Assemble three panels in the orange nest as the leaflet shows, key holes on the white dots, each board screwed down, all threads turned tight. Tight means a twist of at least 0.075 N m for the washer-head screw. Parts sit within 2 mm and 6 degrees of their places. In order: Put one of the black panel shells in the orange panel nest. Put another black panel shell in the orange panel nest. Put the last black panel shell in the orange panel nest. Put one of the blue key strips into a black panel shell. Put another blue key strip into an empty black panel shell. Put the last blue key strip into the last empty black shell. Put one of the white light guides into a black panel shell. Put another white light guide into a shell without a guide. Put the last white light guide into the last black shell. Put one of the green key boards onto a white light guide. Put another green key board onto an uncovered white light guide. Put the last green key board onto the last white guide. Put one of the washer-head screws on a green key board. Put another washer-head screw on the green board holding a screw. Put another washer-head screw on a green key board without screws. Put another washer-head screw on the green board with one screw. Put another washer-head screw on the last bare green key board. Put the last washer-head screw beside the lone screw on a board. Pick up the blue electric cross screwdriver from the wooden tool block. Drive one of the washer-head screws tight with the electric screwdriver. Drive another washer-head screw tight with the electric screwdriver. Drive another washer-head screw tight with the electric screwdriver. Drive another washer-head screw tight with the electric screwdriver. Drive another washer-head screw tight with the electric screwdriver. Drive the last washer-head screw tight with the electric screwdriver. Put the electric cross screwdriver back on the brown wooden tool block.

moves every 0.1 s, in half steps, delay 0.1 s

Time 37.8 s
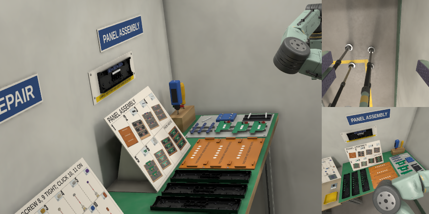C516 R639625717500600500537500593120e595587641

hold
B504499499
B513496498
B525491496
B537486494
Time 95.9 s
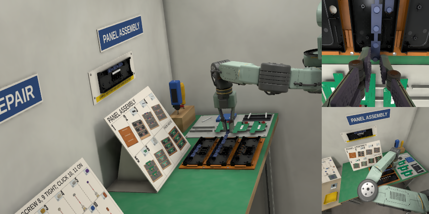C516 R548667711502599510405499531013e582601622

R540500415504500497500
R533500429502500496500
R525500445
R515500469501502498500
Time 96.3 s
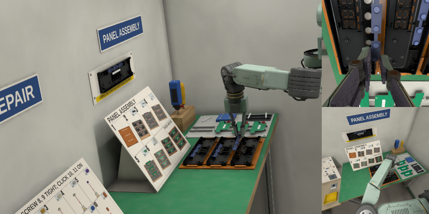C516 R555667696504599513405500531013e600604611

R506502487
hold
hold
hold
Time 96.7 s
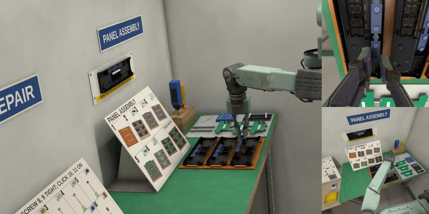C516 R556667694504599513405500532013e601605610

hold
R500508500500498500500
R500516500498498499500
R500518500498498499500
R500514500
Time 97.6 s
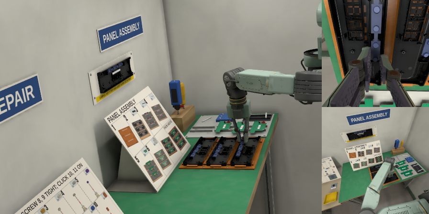C516 R556672694505599512405501530013e600607610

hold
hold
R500500500501500498510
R500500500501500498505
R500500500500500500500
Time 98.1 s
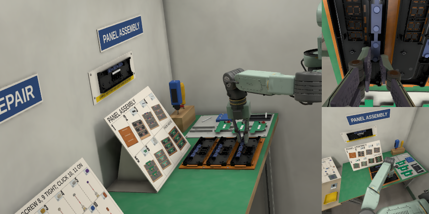C516 R556672694505599512405501530017e600607610

hold
hold
hold
R500490500
R500470500
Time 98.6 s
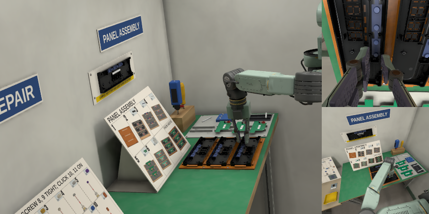C516 R556672694505599512405501530019e601606610

R501466503
R503480508
R514494531498498499500
R531496564497498501500
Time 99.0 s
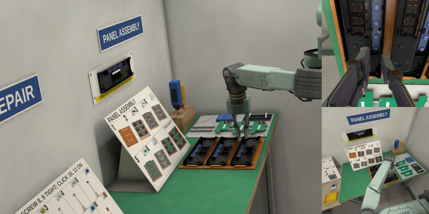C516 R557667696505599512405501530019e599603612

R543496588496498503500
R550498598496498503500
R551500601495498502500
R551502601496498500500
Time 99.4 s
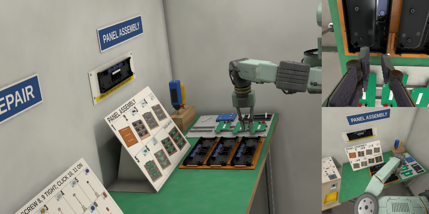C516 R566666715503600509404501528019e582595624

R549502600497496501500e404498595
R551502601497496501500e407504608
R552502603497498501500e417494624
R550500603497498501500e424506632
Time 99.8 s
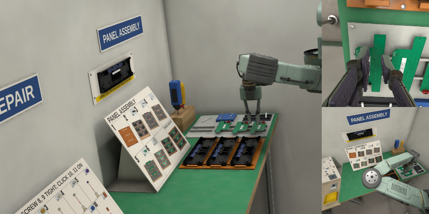C516 R576667737502600505403501526019e562593648

R548500602497498501500e436510635
R550502603497498501500e454494642
R549502600496498503500e464506641
R547500595496498503500e472522633
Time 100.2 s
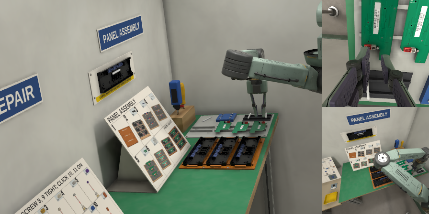C516 R587667759501600502403500525019e551594679

R539500579497498501500e486518609
R529500559
R517500533
R506500514
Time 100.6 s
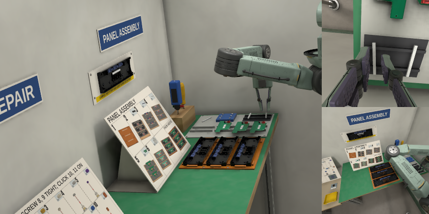C516 R595667774500600499403500524019e549596697

hold
hold
hold
R499516502500498500497
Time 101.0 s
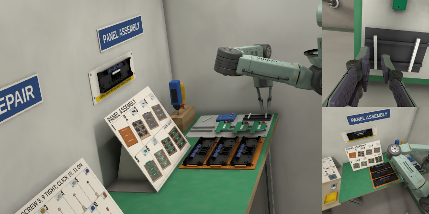C516 R595667775500600500403500524019e549596697

R500532504500496500500
R501536503
R502530501
R500518500
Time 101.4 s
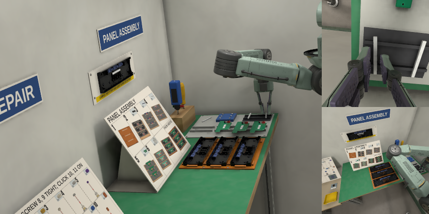C516 R595674775500600500402500522016e549599699

hold
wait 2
R500500500500500500491
hold
hold
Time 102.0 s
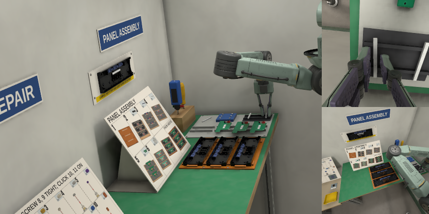C516 R595674776500600500402500522014e549599699

hold
hold
hold
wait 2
R500488500
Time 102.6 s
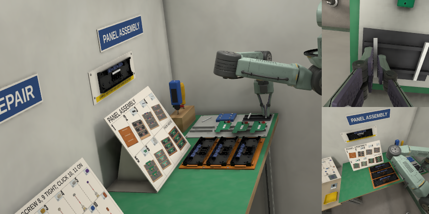C516 R595674776500600500402500522006e549599699

R500466500
R482460482
R451470449500502500500
R427486426
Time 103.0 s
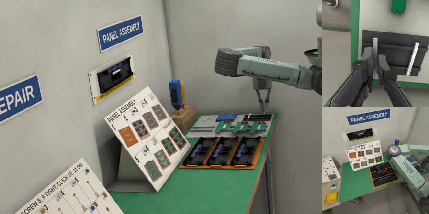C516 R590668771500600500403500522006e549596691

R418498417500502500500
R418504417498504499500
R419504420
R419504420499502502500
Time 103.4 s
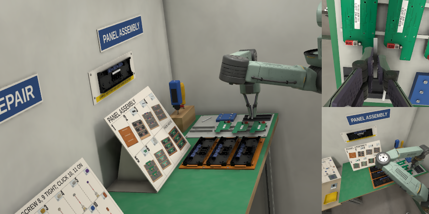C516 R573668753501600500403501524006e552600665

R418504417499502502500
R417504419499504502500
R419504420
R416504416500502500500
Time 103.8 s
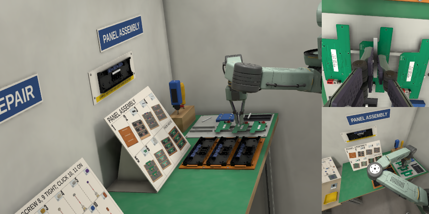C516 R555668735500600500404500526006e561603645

R419504420498502499500
R417504419497504501500
R419504420
R419504420499502502500
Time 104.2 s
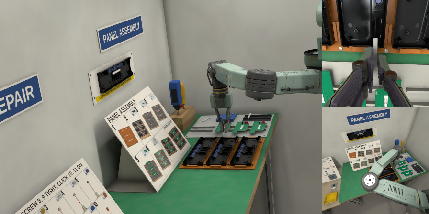C516 R538669718501600500404501529006e569607633

R417504419499502502500
R420504423499504502500
R422502424
R436502435
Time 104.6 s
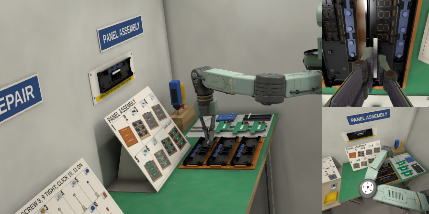C516 R521670701500600500405500531006e574609627

R451502451499502502500
R471502472
R487500489
hold
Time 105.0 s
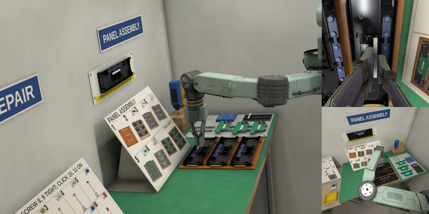C516 R514670693500600500405500531006e575610626

hold
hold
hold
hold
R501510503
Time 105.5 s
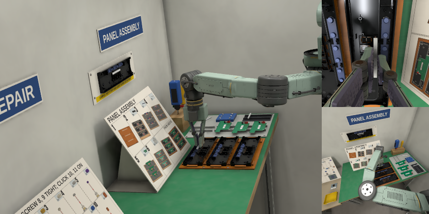C516 R514670693500600500405500531006e575610626

R501520503499500502500
R500522500
R500518500
R500510500
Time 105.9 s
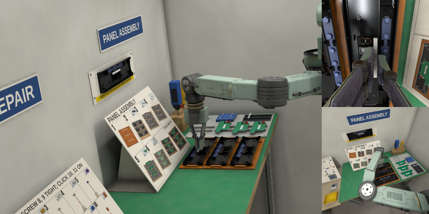C516 R514674693499600499405499531006e574612626

hold
hold
R500500500500500500505
hold
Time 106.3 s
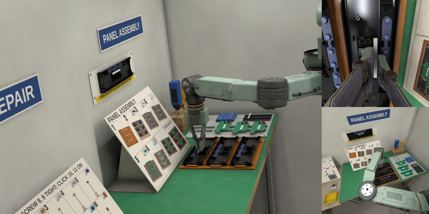C516 R514675693499600499405499531007e574612626

hold
hold
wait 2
R500496500
R500480500e500498500
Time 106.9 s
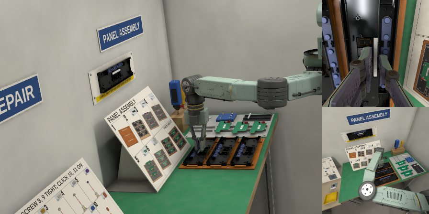C516 R514674693499600499405499531011e574612626

R504464506
R525466535
R550478567
R561488584
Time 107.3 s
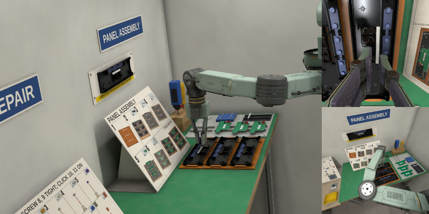C516 R519668701499600499405499531011e573609628

R564496587
R564500587501500498500
R564500587
R564498587
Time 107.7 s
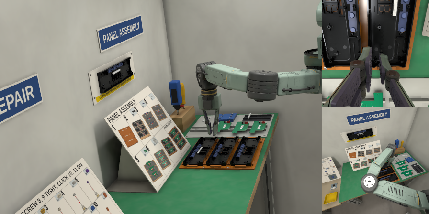C516 R533668720499600499405499531011e566606636

R566498588
R565500590
R564500587
R564500587
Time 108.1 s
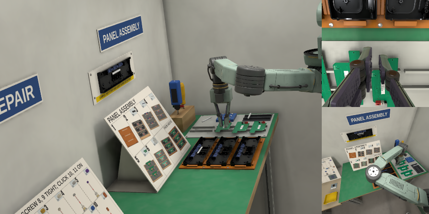C516 R546667739499600499405499531011e558603649

R566500588
R564500587
R564498587
R564498587
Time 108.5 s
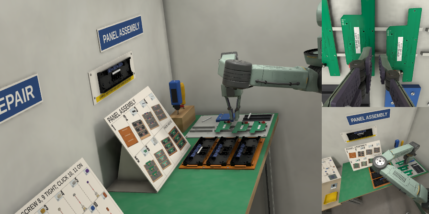C516 R560667758499600499405499531011e551601669

R563500585501500498500
R560500581
R554498576
R544498560
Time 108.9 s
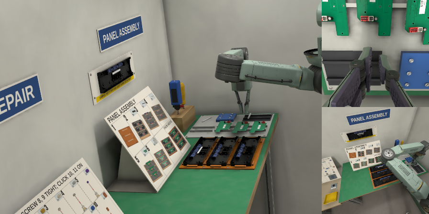C516 R573667775500600499405500531011e548599689

R529500541
R514500520
hold
hold
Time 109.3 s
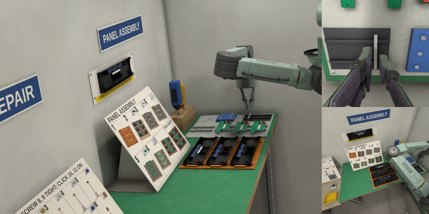C516 R577667781500600499405500531011e548599696

hold
R500516500501500498505
R500532500
R500536500500500500500
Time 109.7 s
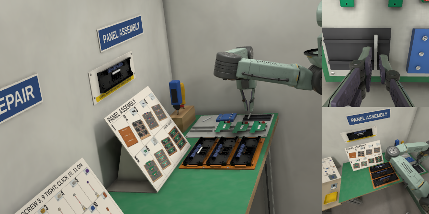C516 R577670781500600500405501531016e548601696

R502530501
R500518500
hold
hold
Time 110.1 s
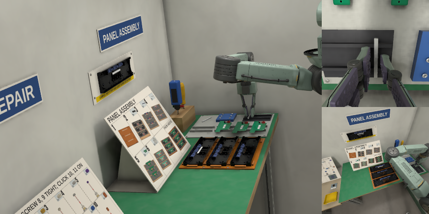C516 R577675781500600500405500531016e547603696

hold
R500500500500500500491
hold
hold
hold
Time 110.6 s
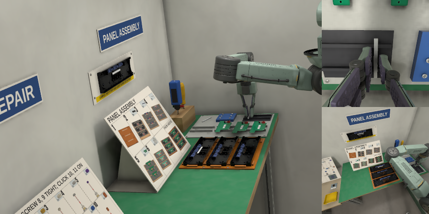C516 R577675781500600500405500531006e547603696

hold
R500500500500500500497
hold
hold
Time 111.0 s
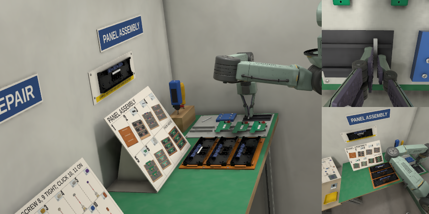C516 R577675781500600500405500531006e547603696

R500488500e500502500
R500470500
R491462482
R476470448
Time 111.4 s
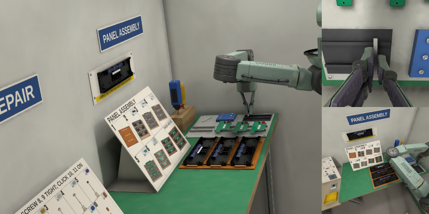C516 R576669780500600500405500531005e548601694

R464482420
R458494408
R456502407
R456506407
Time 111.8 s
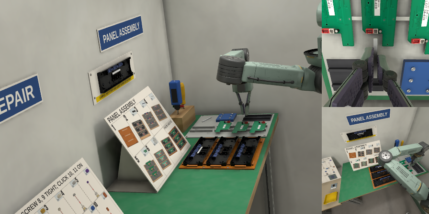C516 R568667761500600500405500531005e550601672

R457504405
R456504403
R456504405
R456504407
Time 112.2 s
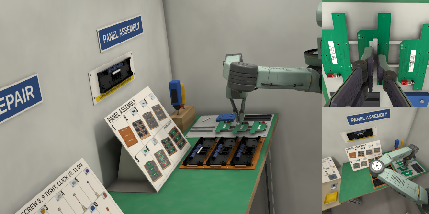C516 R559668740500600500405500531005e558603650

R456504405
R457504405
R456504405
R456504405
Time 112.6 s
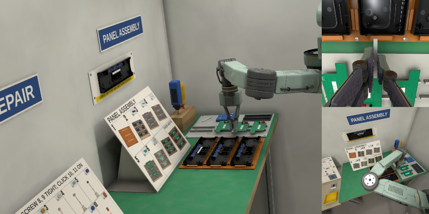C516 R549669719500600500405500531005e570606631

R456504405
R456504405e560516442
R456502407e554516453
R460502413e548514461
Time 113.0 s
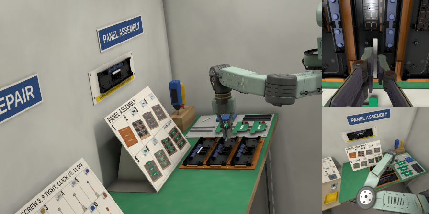C516 R540670699501600500405500531005e583610619

R466502425
R476502446
R486502471
R493502488
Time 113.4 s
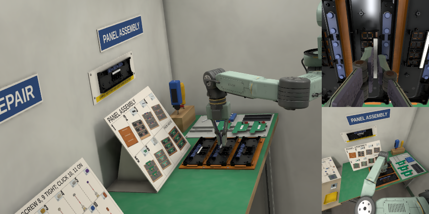C516 R535670686501600500405500531005e590611615

hold
hold
hold
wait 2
R500508500501500503500
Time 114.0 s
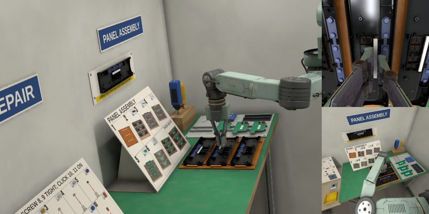C516 R534670686500600500405500531005e589611615

R500518500503500504500
R500522500
R500518500
R500510500
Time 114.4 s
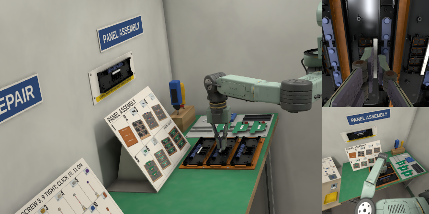C516 R534674686499600501405499531005e590613614

hold
hold
R500500500500500500505
hold
hold
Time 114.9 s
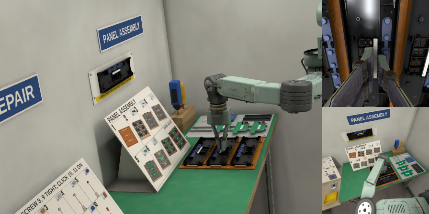C516 R534675686499600501405499531007e590614614

hold
hold
hold
R500496500
R500480500
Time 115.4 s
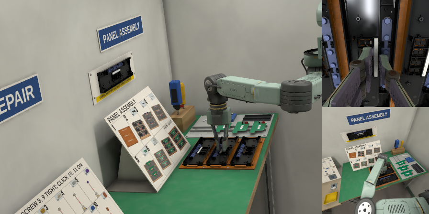C516 R534674686499600501405499531011e590614614

R499464506
R497466543500504500500
R497480583501510498500
R495492605500512500500
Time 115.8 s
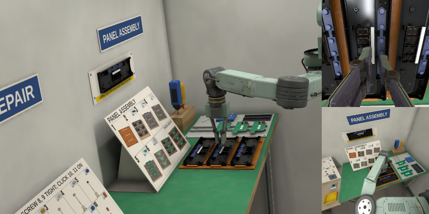C516 R534668695499600501406499535011e584610619

R496498607500512500500
R495502609500512500500
R495502609500512500500
R494502606500512500500
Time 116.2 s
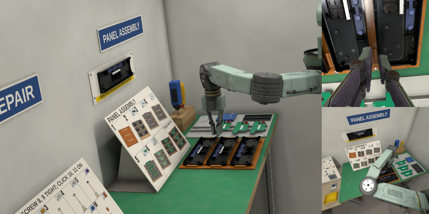C516 R533668719499600500410499543011e567608635

R496502607500512500500
R495502609500512500500
R494502606502512501500
R496502607502512501500
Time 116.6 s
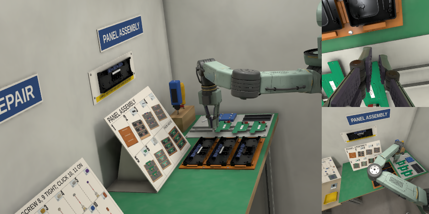C516 R531669742500600500414500551011e554608654

R495502609502512501500
R494502611500512500500
R495502609500512500500
R496502607502512501500
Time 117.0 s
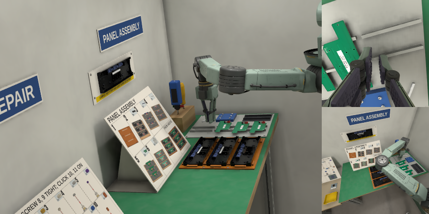C516 R530669763501600500418501557011e549608671

R494502606502512501500
R493500599501510503500
R494500593501510503500
R496502572502508501500
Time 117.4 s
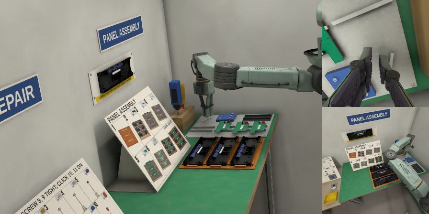C516 R529669787500600499424501565011e546609699

R498502550502506501500
R496500522
hold
R498500499
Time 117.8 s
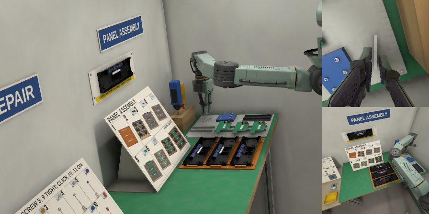C516 R529669794500600500425500567011e547610706

R500500500500500500500
hold
hold
R500516500500500500505
